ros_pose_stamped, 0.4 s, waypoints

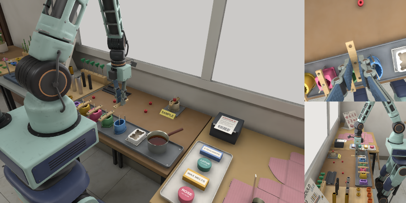R 398 73 122, 1 0 -100, 1 -100 0, 15. Base. Camera -229 -519 634, 72 47 -52, 56 -83 3
pose: {position: {x: 0.3982, y: 0.0725, z: 0.1223}, orientation: {x: 1.000, y: 0.005, z: 0.004, w: 0.002}}
gripper: {position: 0.0149}
base: {forward: 0.0000, left: 0.0000, turn_left: 0.000}

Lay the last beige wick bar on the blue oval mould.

pose: {position: {x: 0.3447, y: 0.0139, z: 0.1295}, orientation: {x: 1.000, y: 0.001, z: 0.000, w: 0.004}}
gripper: {position: 0.0081}
base: {forward: 0.0000, left: -0.0001, turn_left: 0.000}
